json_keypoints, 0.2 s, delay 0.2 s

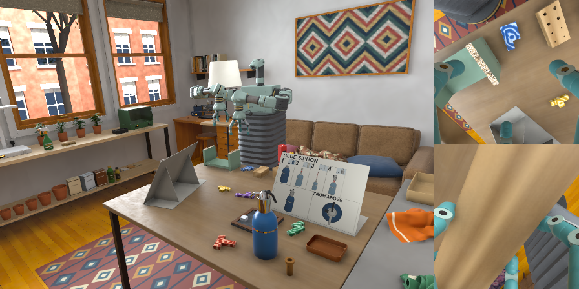R 423 -120 331, 0 0 -100, -100 3 0, 91, tips 0 -73 145, 36 27 147, -32 28 146. L 456 60 280, 0 0 -100, 4 100 0, 114, tips 0 65 147, 56 -32 147, -56 -33 147. Base. Camera 2078 1041 705, -78 -57 -26, -57 82 -7
{"right": {"points": [422.5, -119.3, 450.9, 478.3, -121.4, 331.0, 367.4, -118.2, 330.7], "thumb": [0.0, -72.5, 145.0], "index": [36.2, 27.4, 147.2], "middle": [-32.2, 27.7, 146.0]}, "left": {"points": [456.0, 60.2, 400.2, 459.0, 127.1, 280.1, 453.3, -6.9, 280.2], "thumb": [0.0, 65.4, 146.7], "index": [56.2, -32.3, 147.0], "middle": [-56.1, -32.6, 146.6]}, "base": [0.0, 0.0, 0.000]}

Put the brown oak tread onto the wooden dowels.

{"right": {"points": [422.0, -119.5, 452.0, 470.5, -121.4, 332.2, 374.8, -118.6, 331.8], "thumb": [0.0, -41.4, 146.4], "index": [36.0, 7.6, 145.1], "middle": [-28.3, 3.9, 142.0]}, "left": {"points": [456.5, 60.1, 390.8, 459.8, 126.9, 270.7, 453.9, -7.2, 270.9], "thumb": [0.0, 65.2, 146.6], "index": [56.5, -32.4, 146.9], "middle": [-56.7, -32.2, 146.4]}, "base": [0.0, -0.1, 0.000]}
